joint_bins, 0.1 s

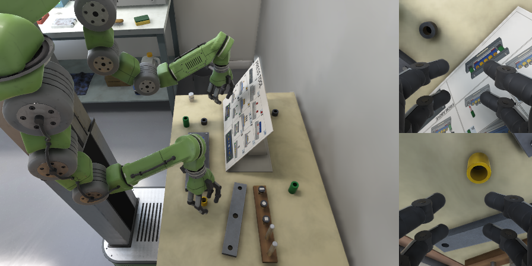R joints -18 -18 13 109 120 123 103, 388 -175 69, 17 -25 -95, 67 74 -7, 39, tips 19 -27 147, 18 27 147, -18 26 146, -18 -27 146. L joints 12 -11 43 83 116 152 -35, 451 277 150, 0 0 -100, 75 66 0, 33, tips 19 25 147, 18 -24 146, -18 -24 147, -18 24 146. Torso joints 831. Base. Camera 413 -567 927, -5 64 -77, 100 2 -5

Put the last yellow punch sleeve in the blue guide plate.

123 129 126 127 126 128 143 78 128 128 128 128 128 128 128 128 128 128 128 128 128 128 128 128 128 128 128 67 128 128 128 128 128 128 128 128 128 128 128 128 128 128 128 128
